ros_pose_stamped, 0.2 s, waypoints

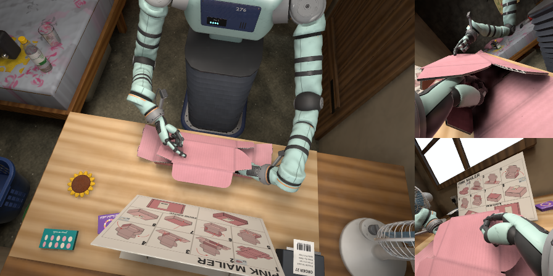R 525 -78 854, 2 91 -42, 100 -2 1, 0, tips 28 66 79, 24 93 101, 4 34 54. L 561 115 755, -21 -20 -96, -2 98 -20, 0, tips 27 -66 79, 24 -92 102, 4 -33 53. Base. Camera 820 -4 1600, -39 -1 -92, -14 99 5
right_pose: {position: {x: 0.5253, y: -0.0779, z: 0.8541}, orientation: {x: -0.601, y: -0.589, z: -0.388, w: 0.375}}
right_gripper: {position: 0.0000}
right_thumb: {thumb_x: 0.0278, thumb_y: 0.0657, thumb_z: 0.0793}
right_index: {index_x: 0.0245, index_y: 0.0935, index_z: 0.1014}
right_middle: {middle_x: 0.0043, middle_y: 0.0340, middle_z: 0.0540}
left_pose: {position: {x: 0.5611, y: 0.1154, z: 0.7546}, orientation: {x: -0.002, y: -0.990, z: 0.100, w: 0.104}}
left_gripper: {position: 0.0000}
left_thumb: {thumb_x: 0.0272, thumb_y: -0.0659, thumb_z: 0.0794}
left_index: {index_x: 0.0243, index_y: -0.0922, index_z: 0.1018}
left_middle: {middle_x: 0.0041, middle_y: -0.0335, middle_z: 0.0535}
base: {forward: 0.0000, left: 0.0000, turn_left: 0.000}

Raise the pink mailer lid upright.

right_pose: {position: {x: 0.4954, y: -0.0772, z: 0.8790}, orientation: {x: -0.594, y: -0.579, z: -0.399, w: 0.390}}
right_thumb: {thumb_x: 0.0274, thumb_y: 0.0662, thumb_z: 0.0794}
right_index: {index_x: 0.0236, index_y: 0.0946, index_z: 0.1013}
right_middle: {middle_x: 0.0044, middle_y: 0.0336, middle_z: 0.0540}
left_pose: {position: {x: 0.5604, y: 0.1172, z: 0.7476}, orientation: {x: -0.002, y: -0.991, z: 0.084, w: 0.103}}
left_thumb: {thumb_x: 0.0279, thumb_y: -0.0656, thumb_z: 0.0800}
left_index: {index_x: 0.0210, index_y: -0.0769, index_z: 0.1054}
left_middle: {middle_x: 0.0041, middle_y: -0.0335, middle_z: 0.0534}
base: {forward: 0.0002, left: -0.0001, turn_left: 0.000}
